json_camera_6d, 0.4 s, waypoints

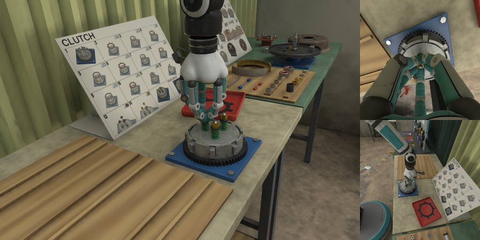R 57 -14 679, 5 89 45, 95 9 -30, 10, tips 0 -12 147, 10 -8 147, 12 6 146, -7 11 146, -12 1 146. Camera 398, -6 -89 -45
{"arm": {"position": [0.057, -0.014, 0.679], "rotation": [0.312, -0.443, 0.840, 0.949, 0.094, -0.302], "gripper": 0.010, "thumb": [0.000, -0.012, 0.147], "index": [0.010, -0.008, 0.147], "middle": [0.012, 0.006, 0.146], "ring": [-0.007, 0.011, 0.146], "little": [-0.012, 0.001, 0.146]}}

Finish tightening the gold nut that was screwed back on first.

{"arm": {"position": [0.058, -0.015, 0.679], "rotation": [0.315, -0.444, 0.839, 0.947, 0.095, -0.305], "gripper": 0.013, "thumb": [0.000, -0.014, 0.147], "index": [0.011, -0.008, 0.147], "middle": [0.013, 0.008, 0.146], "ring": [-0.007, 0.011, 0.146], "little": [-0.014, 0.000, 0.146]}}
